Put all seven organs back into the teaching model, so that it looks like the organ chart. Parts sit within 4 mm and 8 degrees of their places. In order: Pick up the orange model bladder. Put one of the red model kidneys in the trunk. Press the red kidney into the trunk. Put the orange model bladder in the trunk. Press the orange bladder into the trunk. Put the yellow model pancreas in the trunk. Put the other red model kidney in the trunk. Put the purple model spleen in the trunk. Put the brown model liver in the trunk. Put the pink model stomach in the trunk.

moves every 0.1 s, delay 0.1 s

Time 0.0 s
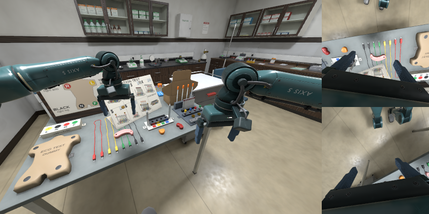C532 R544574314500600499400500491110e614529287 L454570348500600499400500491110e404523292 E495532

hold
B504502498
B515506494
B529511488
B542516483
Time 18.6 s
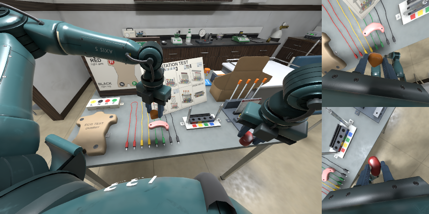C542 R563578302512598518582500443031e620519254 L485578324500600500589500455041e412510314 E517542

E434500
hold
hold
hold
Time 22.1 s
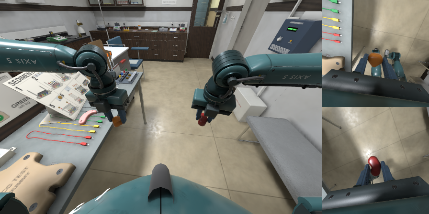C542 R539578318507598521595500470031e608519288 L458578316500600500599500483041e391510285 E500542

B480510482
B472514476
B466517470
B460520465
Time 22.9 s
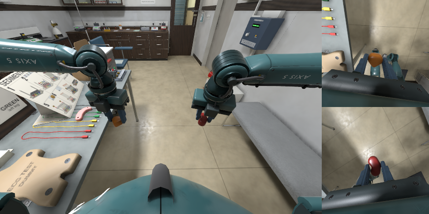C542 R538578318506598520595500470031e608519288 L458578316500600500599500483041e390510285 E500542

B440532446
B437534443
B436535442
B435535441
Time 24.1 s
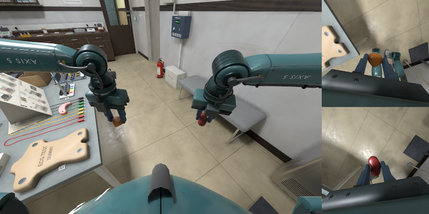C542 R539578318506598521595500470031e608519289 L458578316500600500599500483041e391510285 E500542

B459521464
B465518469
B472514474
B479510481
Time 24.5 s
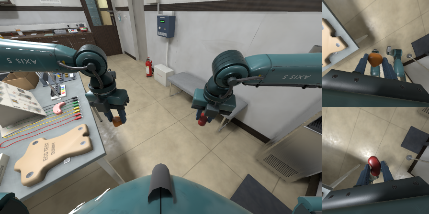C542 R539578318507598521595500470031e608519289 L458578316500600500599500483041e391510285 E500542

B485507487
B492504493
B496502496
B494502495
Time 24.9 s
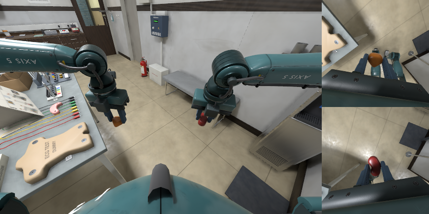C542 R539578318507598521595500470031e608519289 L458578316500600500599500483041e391510285 E500542

B486505490
B478508484
R499499498 B470511478
B463514473
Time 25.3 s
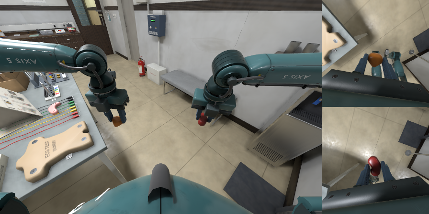C542 R538578318507598520595500470031e608519288 L458578316500600500599500483041e391510285 E500542

B458517468
B452519463
B447521460
B443523457
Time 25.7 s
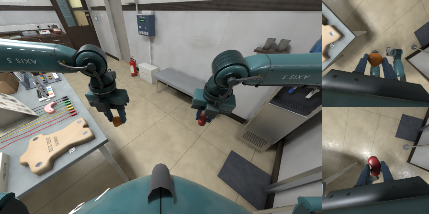C542 R538578318507598520595500470031e608519288 L458578316500600500599500483041e391510285 E500542

B439525454
B436527451
B434528450
B433528448
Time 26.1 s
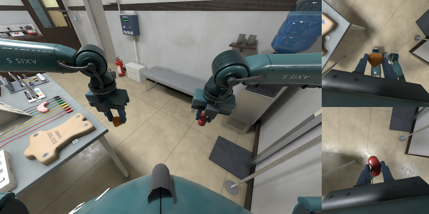C542 R538578318506598520595500470031e608519289 L458578316500600500599500483041e391510285 E500542

B432528447
B433528448
B434528450
B435527451
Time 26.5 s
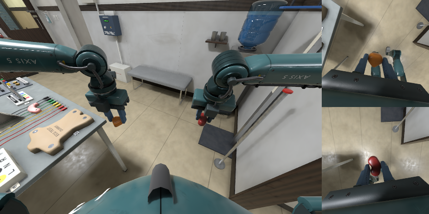C542 R538578318506598521595500470031e607519289 L458578316500600500599500483041e390510285 E500542

B439525453
B442523455
B446522459
B452519464
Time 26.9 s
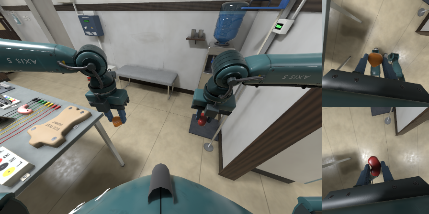C542 R538578318506598521595500470031e608519288 L458578316500600500599500483041e390510285 E500542

B457517467
B463515472
B470512477
B478508483
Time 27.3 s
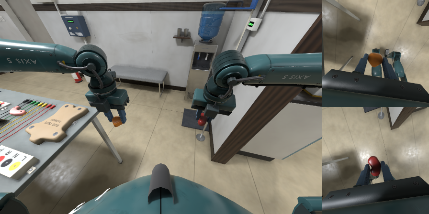C542 R538578318506598521595500470031e608519289 L458578316500600500599500483041e390510285 E500542

B484506488
B492503494
B496501496
B493502494
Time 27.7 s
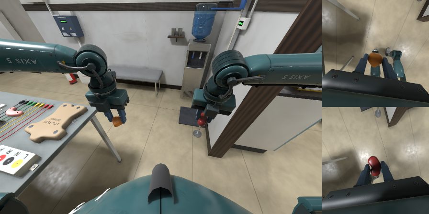C542 R538578318507598521595500470031e608519289 L458578316500600500599500483041e391510285 E500542

B484505488
B475508481
B467511474
B461513469
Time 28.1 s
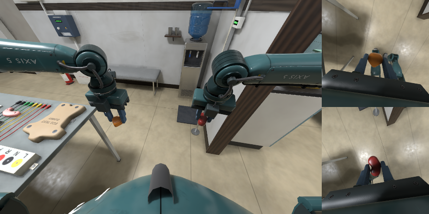C542 R538578318507598520595500470031e608519288 L458578316500600500599500483041e391510285 E500542

B454515464
B448518459
B443520455
B440522451
